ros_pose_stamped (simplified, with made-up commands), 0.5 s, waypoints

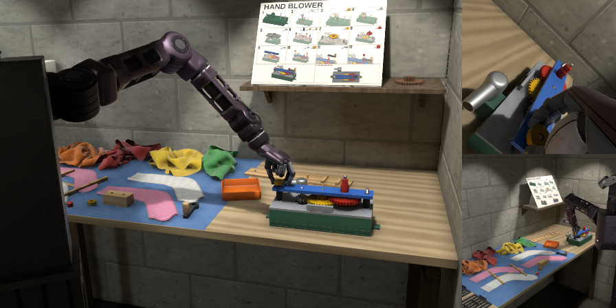R 166 -678 111, 0 -1 -100, -60 -80 1, 19, tips 10 25 103, 21 53 105, 6 60 105, -9 36 47, -18 35 43. Base. Camera -992 -178 579, 91 -29 -29, -31 -95 -4
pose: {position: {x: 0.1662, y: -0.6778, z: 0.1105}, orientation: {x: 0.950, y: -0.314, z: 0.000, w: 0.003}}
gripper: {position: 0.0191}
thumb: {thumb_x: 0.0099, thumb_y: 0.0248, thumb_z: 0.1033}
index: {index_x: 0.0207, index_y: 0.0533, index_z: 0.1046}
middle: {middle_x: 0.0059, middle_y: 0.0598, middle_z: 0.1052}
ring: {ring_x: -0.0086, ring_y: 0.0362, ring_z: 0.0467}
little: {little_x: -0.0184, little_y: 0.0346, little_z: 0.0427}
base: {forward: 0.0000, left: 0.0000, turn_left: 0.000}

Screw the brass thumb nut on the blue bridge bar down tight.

pose: {position: {x: 0.1631, y: -0.6757, z: 0.1116}, orientation: {x: 0.966, y: -0.257, z: 0.002, w: 0.002}}
gripper: {position: 0.0437}
thumb: {thumb_x: 0.0119, thumb_y: 0.0120, thumb_z: 0.1043}
index: {index_x: 0.0203, index_y: 0.0677, index_z: 0.1050}
middle: {middle_x: 0.0058, middle_y: 0.0689, middle_z: 0.1053}
ring: {ring_x: -0.0086, ring_y: 0.0352, ring_z: 0.0497}
little: {little_x: -0.0184, little_y: 0.0336, little_z: 0.0457}
base: {forward: -0.0001, left: 0.0000, turn_left: 0.000}
